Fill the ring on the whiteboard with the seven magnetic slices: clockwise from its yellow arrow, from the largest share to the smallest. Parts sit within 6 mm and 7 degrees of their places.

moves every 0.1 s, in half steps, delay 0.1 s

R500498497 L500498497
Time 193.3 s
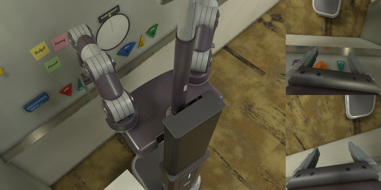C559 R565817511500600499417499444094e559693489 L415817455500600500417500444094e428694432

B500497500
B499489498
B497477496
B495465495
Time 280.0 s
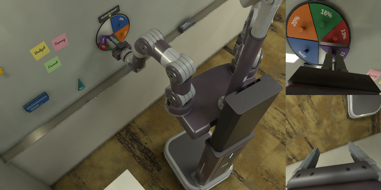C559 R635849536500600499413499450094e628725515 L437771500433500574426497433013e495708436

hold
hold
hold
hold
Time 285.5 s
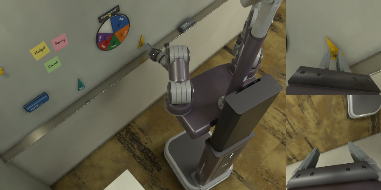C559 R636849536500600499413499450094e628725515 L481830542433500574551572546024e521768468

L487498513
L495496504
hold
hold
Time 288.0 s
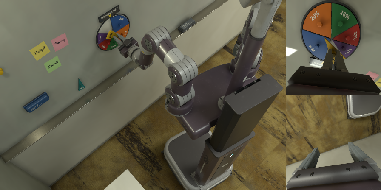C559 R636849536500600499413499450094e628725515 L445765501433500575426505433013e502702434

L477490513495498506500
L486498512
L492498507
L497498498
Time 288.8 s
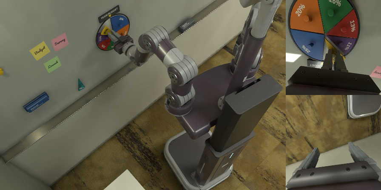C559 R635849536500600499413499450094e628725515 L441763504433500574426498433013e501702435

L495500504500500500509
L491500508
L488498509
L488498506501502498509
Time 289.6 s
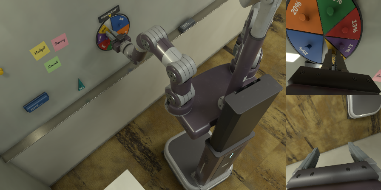C559 R635849536500600499413499450094e628725515 L438763507433500575425498433014e499703436

hold
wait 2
L498498499
hold
hold
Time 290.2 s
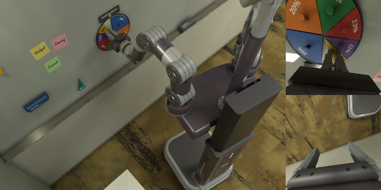C559 R636849536500600499413499450094e628725515 L437763507433500575425498433014e498704436

L498498499500500500510
hold
hold
hold
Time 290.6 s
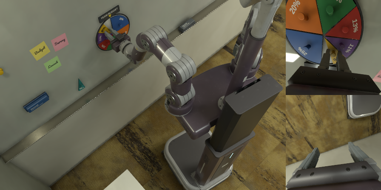C559 R635849536500600499413499450094e628725515 L437763507433501575425498433024e498704436

hold
hold
L520500475
L535502454501500498500
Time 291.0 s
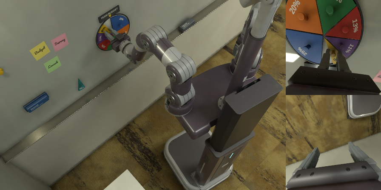C559 R635849536500600499413499450094e628725515 L440763504433501575425498433024e499703436

L521514450513500487500
L493532457526500472500
L461560455544500453500
L442580448559500437500
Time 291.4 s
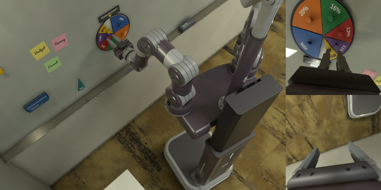C559 R636849536500600499413499450094e628725515 L437773495433500575429533437024e496707434

L434594439566500427500
L432596435570500423500
L433594433570500423500
L435594434570500423500
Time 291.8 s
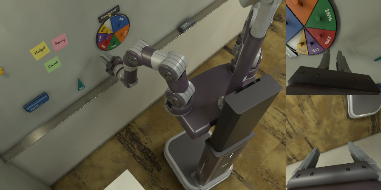C559 R635849536500600499413499450094e628725515 L423793482434499575465588469024e478724431

L435594437570500423500
L432596437570500420500
L433596436570500420500
L433596436568500421500
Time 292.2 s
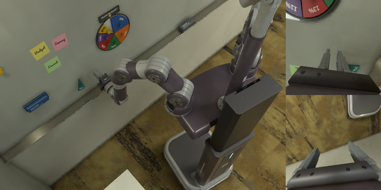C559 R635849536500600499413499450094e628725515 L409813469434499575521596519024e464744422

L433594436567500423500
L437586441563498428500
L447568457550498442500
L460546477533498460500
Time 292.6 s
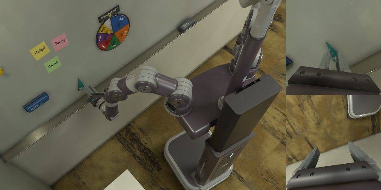C559 R635849536500600499413499450094e628725515 L396830459434499575559561553024e457764413

L476522492517498478500
hold
hold
hold
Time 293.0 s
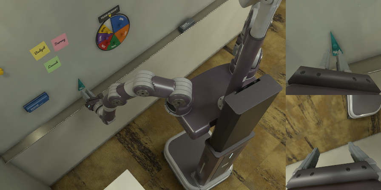C559 R635849536500600499413499450094e628725515 L394832458433500574562555556024e456767412

hold
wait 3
L502498501
hold
hold
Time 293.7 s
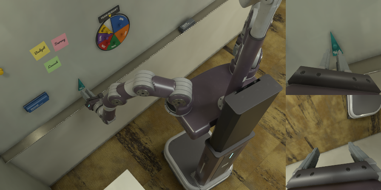C559 R635849536500600499413499450094e628725515 L394832459433500574562555556024e456767412

hold
L504494505503500500500
L505490514
L497492520501500498500
L488496521
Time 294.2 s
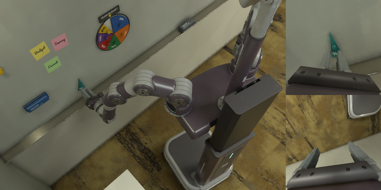C559 R635849536500600499413499450094e628725515 L394831461433499574562554557024e456766414

L481498521
L481498518500500500489
L487500513
hold
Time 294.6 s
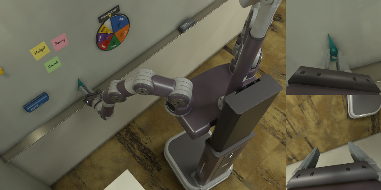C559 R635849536500600499413499450094e628725515 L391831465433500574562554557015e456768417

hold
hold
hold
L506500495
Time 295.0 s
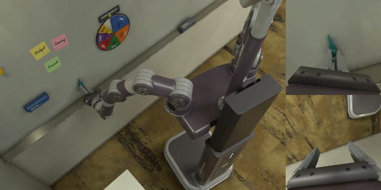C559 R635849536500600499413499450094e628725515 L390831465433500574562554557015e456768417

L519500482
L533498470499502502485
L546484470490500513500
L555466484476500527500
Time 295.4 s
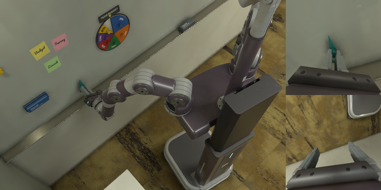C559 R635849536500600499413499450094e628725515 L396830461433500574561558555014e457764414

L560442511459500547500
L561422539444502563500
L563410556437502572500
L566408559434502575500
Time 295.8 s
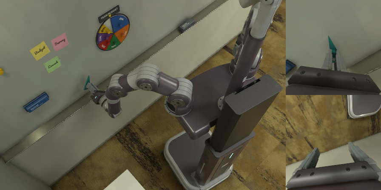C559 R635849536500600499413499450094e628725515 L407818466433501574536588531014e462748420

L567408557434502575500
L566406556433502577500
L566406556433502577500
L566408556434500575500
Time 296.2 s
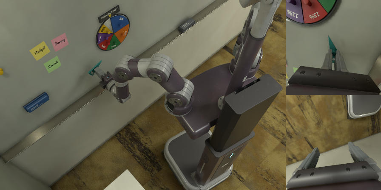C559 R635849536500600499413499450094e628725515 L422797480433501574476595478014e474729429

L566408556434500575500
L564406557433500577500
L564408557431502576500
L566408556432502574500
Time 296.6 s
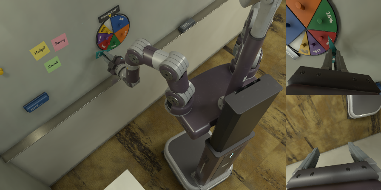C559 R635849536500600499413499450094e628725515 L433780490433500574439556444014e490712434

L562410553435500574500
L559416551439500569500
L543432543450500555500
L524452534465500539500
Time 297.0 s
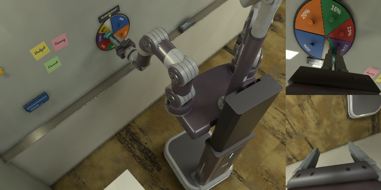C559 R636849536500600499413499450094e628725515 L447761503433501574427486433014e505700434

L502476527483502519500
L486490522
L483498512
L492498504
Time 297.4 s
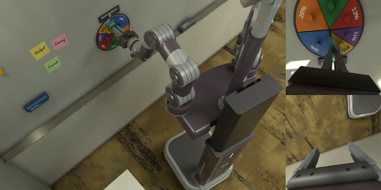C559 R635849536500600499413499450094e628725515 L446758508433501574428474436014e505699435

L498498499
hold
hold
hold
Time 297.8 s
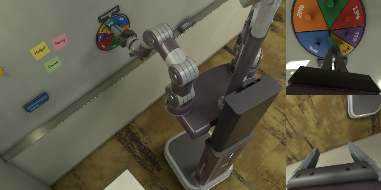C559 R636849536500600499413499450094e628725515 L446758508433501574428474436014e505699435

hold
hold
L499498494
L499500494
hold
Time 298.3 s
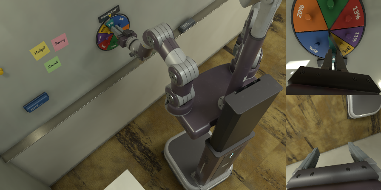C559 R636849536500600499413499450094e628725515 L446758508433501574428474436014e505699435

hold
hold
L494504498500498503509
L490508500
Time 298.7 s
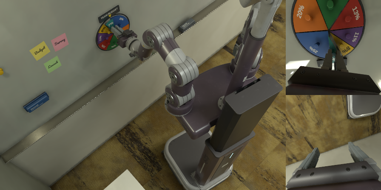C559 R636849536500600499413499450094e628725515 L445759508433500574429474435014e504700435

L488506503
L489500504
L491498505
L494496505
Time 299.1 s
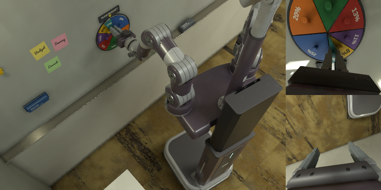C559 R636849536500600499413499450094e628725515 L443760510433500574429473435015e503701437

L494498505500500500509
L492498504
L489500504
L489500504
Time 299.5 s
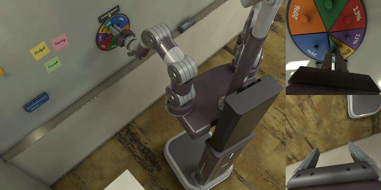C559 R636849536500600499413499450094e628725515 L443759511433500574429473435015e502701437

L490500503
hold
hold
L505500486
L518500473
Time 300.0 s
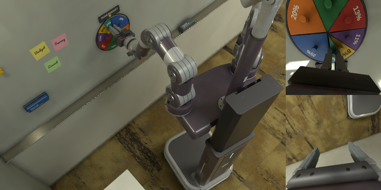C559 R636849536500600499413499450094e628725515 L443760510432500574429473435015e503701437

L518500476
L511496486
hold
hold
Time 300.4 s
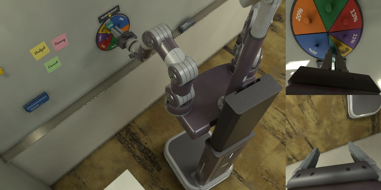C559 R636849536500600499413499450094e628725515 L446759507433500574429473435015e504700435

hold
L497492500
L496488505501502498500
L494488508
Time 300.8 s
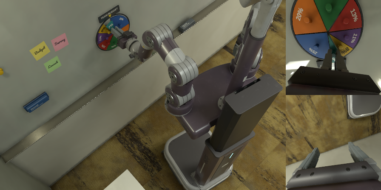C559 R635849536500600499413499450094e628725515 L445759508433500574428474435015e504700435

L491494508
L491498508
L492500507
L493498502
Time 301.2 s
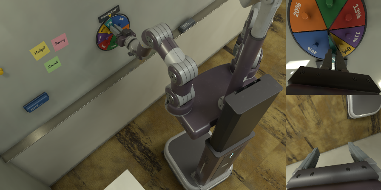C559 R635849536500600499413499450094e628725515 L443758510433500574428474435015e503700436

L494498501
L494498501
L496498502
L497498500
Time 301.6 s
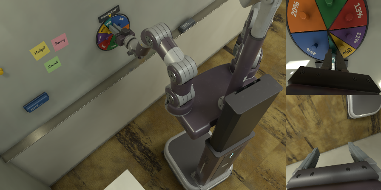C559 R636849536500600499413499450094e628725515 L443758511433500574428474435015e503700437

hold
hold
L498496499
L497496500
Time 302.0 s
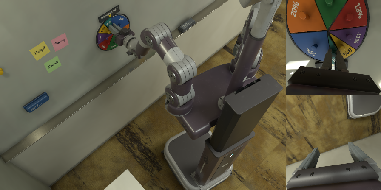C559 R635849536500600499413499450094e628725515 L442758511433500574428474436015e503700437

hold
L498496499
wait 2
L498496499
L497496500
hold
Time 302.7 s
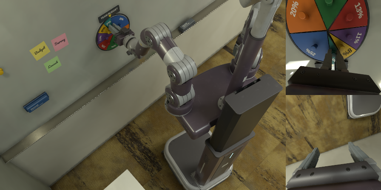C559 R636849536500600499413499450094e628725515 L442758512433500574428474436015e503700437

hold
L511498486
L521498473
L520500475
